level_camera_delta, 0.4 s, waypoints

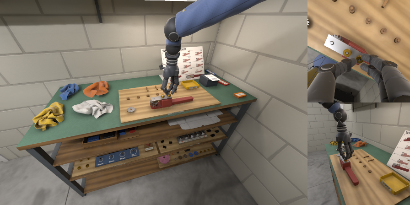R 97 394 638, 0 100 1, 73 0 68, 11, tips 0 -17 176, 15 16 178, -15 16 178. Camera 510, 0 60 80, 100 0 0

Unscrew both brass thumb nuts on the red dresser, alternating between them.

R495496500500594500511t500495501i500505500m500505500
